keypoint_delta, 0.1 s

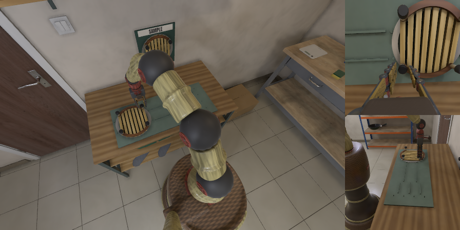R -226 863 597, 0 100 0, -92 0 -39, 37. Camera 938, 0 86 51, 100 0 0

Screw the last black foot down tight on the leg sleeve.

R500500500485500494515500506
